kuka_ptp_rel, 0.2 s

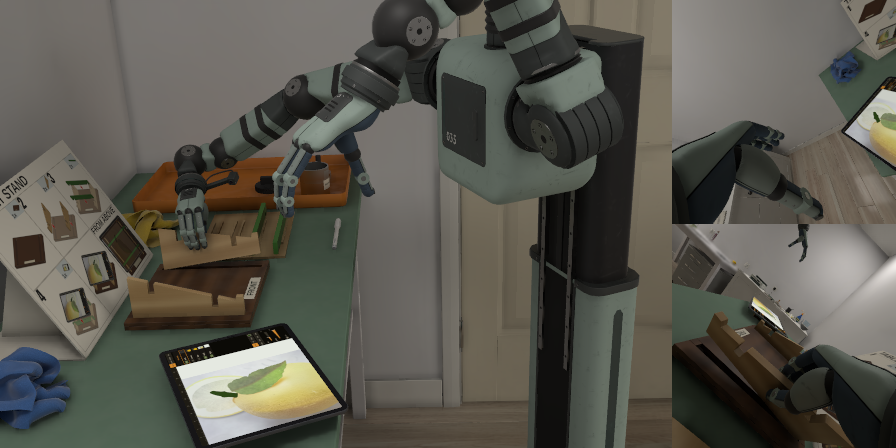R joints 75 55 52 39 -37 -78 -81, 504 -391 64, -1 40 -92, 35 86 37, 6, tips 13 29 105, 18 48 105, 3 47 105, -10 46 102. L joints 162 -16 -49 114 -51 -20 -2, 467 311 380, 0 0 -100, -100 0 0, 81, tips 13 10 103, 18 -89 104, 3 -89 105, -11 -90 102. Torso joints 751. Base. Camera 734 1133 688, -30 -88 -37, -94 34 -6

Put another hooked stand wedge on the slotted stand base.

R: PTP_REL {A1 4.68, A2 -1.25, A3 -8.41, A4 1.67, A5 -2.02, A6 2.97, A7 2.44}
R: GRIP(0.0)
L: PTP_REL {A1 -0.07, A2 0.08, A3 0.00, A4 -0.06, A5 0.01, A6 0.02, A7 -0.02}
